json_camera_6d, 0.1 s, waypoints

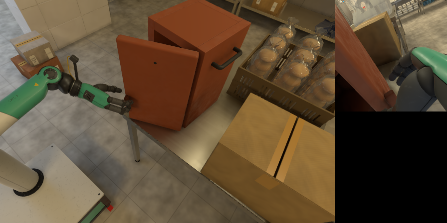R -187 -61 798, 62 -5 79, 60 67 -43, 67, tips 21 15 153, 30 102 155, 6 102 155. Camera 820, 7 -58 -81
{"arm": {"position": [-0.187, -0.061, 0.798], "rotation": [0.510, -0.738, -0.442, 0.601, 0.673, -0.431], "gripper": 0.067, "thumb": [0.021, 0.015, 0.153], "index": [0.030, 0.102, 0.155], "middle": [0.006, 0.102, 0.155]}}

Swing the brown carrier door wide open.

{"arm": {"position": [-0.181, -0.094, 0.780], "rotation": [0.558, -0.677, -0.480, 0.469, 0.735, -0.490], "gripper": 0.090, "thumb": [0.021, 0.002, 0.153], "index": [0.030, 0.113, 0.155], "middle": [0.006, 0.114, 0.155]}}
